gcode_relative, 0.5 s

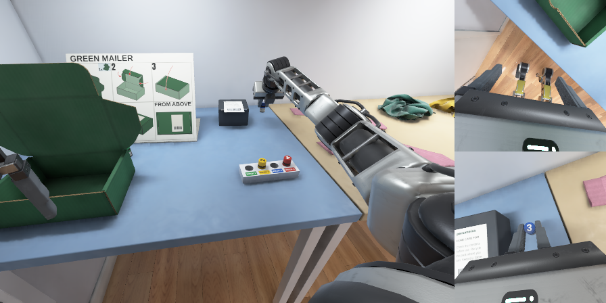R 624 -608 74, 54 -36 -76, -55 -84 0, 21. L 388 113 142, 0 0 -100, 0 -100 0, 110. Base. Head -36 35. Camera 112 -52 351, 66 -48 -57, -59 -81 0

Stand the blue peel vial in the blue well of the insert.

T1 G91 G1 X-83.7 Y56.8 Z24.3 A0.0 B0.0 C0.0 S12.8
